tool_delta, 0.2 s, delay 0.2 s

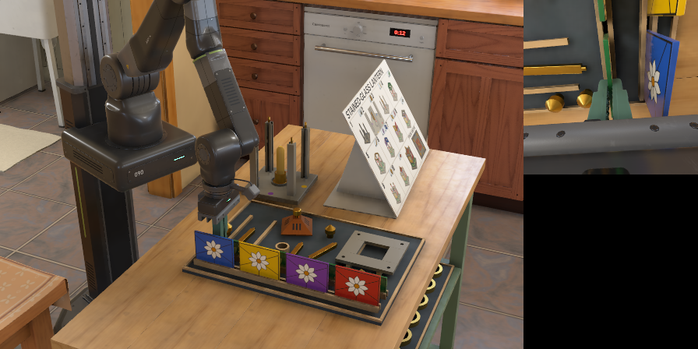R -106 907 1451, 0 100 0, -43 0 -90, 4. Base. Camera 958, -1 46 89, 100 1 0

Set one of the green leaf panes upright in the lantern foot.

R501501488500500500496 B500500500
